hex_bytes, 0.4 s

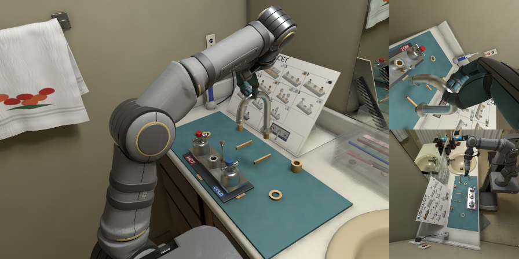R 110 328 654, 19 98 10, -48 0 88, 13, tips 13 29 104, 19 54 105, 6 53 105. Base. Camera 630, -6 54 84, 99 11 0

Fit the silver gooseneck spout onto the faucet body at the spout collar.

B92AAC6EE7F982080AFFF800800800800800800800800800800800800
